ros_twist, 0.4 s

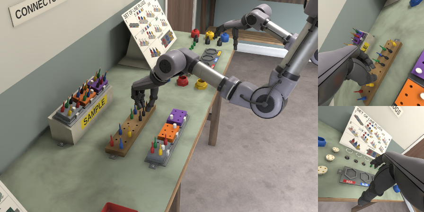R 514 -233 142, 23 0 -97, 97 -10 23, 96, tips 15 -12 123, 26 105 124, 5 106 125, -16 106 122, -40 102 103. L 529 399 112, 0 20 -98, -99 15 3, 16, tips 15 -31 125, 22 -62 125, 5 -63 125, -11 -40 66, -27 -38 59. Base. Camera -78 1185 786, 47 -68 -56, -82 -57 0

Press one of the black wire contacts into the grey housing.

right_twist: {linear: {x: 0.000, y: 0.000, z: 0.000}, angular: {x: 0.00, y: 0.00, z: 0.00}}
right_gripper: {position: 0.096}
right_thumb: {thumb_x: 0.000, thumb_y: 0.000, thumb_z: 0.000}
right_index: {index_x: 0.000, index_y: 0.000, index_z: 0.000}
right_middle: {middle_x: 0.000, middle_y: 0.000, middle_z: 0.000}
right_ring: {ring_x: 0.000, ring_y: 0.000, ring_z: 0.000}
right_little: {little_x: 0.000, little_y: 0.000, little_z: 0.000}
left_twist: {linear: {x: 0.071, y: -0.040, z: -0.075}, angular: {x: 0.00, y: -0.06, z: -0.27}}
left_gripper: {position: 0.016}
left_thumb: {thumb_x: 0.000, thumb_y: 0.000, thumb_z: 0.000}
left_index: {index_x: 0.000, index_y: 0.000, index_z: 0.000}
left_middle: {middle_x: 0.000, middle_y: 0.000, middle_z: 0.000}
left_ring: {ring_x: 0.000, ring_y: 0.000, ring_z: 0.000}
left_little: {little_x: 0.000, little_y: 0.000, little_z: 0.000}
cmd_vel: {linear: {x: 0.000, y: 0.000}, angular: {z: 0.000}}
